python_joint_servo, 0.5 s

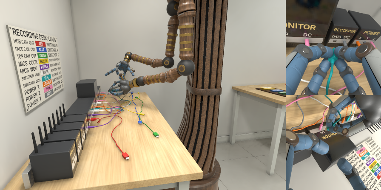R joints -18 1 40 104 53 -101 -78, 583 -194 223, 26 75 -61, 23 56 79, 29, tips 0 -25 163, 146 0 157, 0 24 163, -146 0 157. L joints -20 -8 -20 86 -77 -28 -122, 623 -73 118, 93 -19 -30, 19 -46 87, 13, tips 0 16 178, 14 0 177, -1 -16 178, -13 1 176. Torso joints 601. Base. Camera 255 1334 436, 7 -97 -25, -100 -6 -3
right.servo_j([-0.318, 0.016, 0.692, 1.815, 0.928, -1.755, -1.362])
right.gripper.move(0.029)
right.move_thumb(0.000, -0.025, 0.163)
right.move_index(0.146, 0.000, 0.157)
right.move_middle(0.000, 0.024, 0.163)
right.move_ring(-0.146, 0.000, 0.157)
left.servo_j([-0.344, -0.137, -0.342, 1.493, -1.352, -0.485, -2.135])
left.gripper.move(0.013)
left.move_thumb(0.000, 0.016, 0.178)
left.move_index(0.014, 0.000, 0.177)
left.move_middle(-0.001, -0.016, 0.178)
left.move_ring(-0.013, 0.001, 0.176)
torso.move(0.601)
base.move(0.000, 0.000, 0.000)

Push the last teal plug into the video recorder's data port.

right.servo_j([-0.230, 0.148, 0.747, 1.487, 1.130, -1.947, -1.510])
right.gripper.move(0.030)
right.move_middle(0.000, 0.025, 0.163)
left.servo_j([-0.416, -0.367, -0.228, 1.664, -1.627, -0.325, -1.566])
left.gripper.move(0.000)
left.move_thumb(0.000, 0.012, 0.176)
left.move_index(0.007, 0.000, 0.174)
left.move_middle(0.000, -0.009, 0.174)
left.move_ring(-0.009, 0.000, 0.174)
